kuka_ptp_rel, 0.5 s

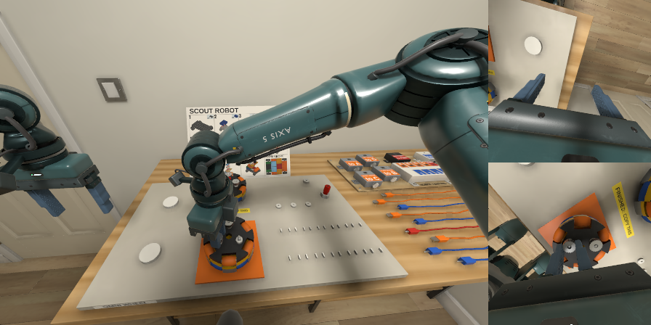R joints 121 6 -110 106 -63 69 16, 342 36 93, 0 -1 -100, 95 -30 0, 22. L joints 109 71 -90 114 -77 104 -134, 384 323 158, 0 0 -100, -1 100 0, 90. Torso joints 295. Base. Head -4 32. Camera 118 -6 425, 84 -6 -53, -7 -100 0

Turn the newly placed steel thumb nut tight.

R: PTP_REL {A1 8.29, A2 -3.69, A3 -7.73, A4 0.14, A5 9.33, A6 -8.13, A7 56.43}
R: GRIP(12.6)
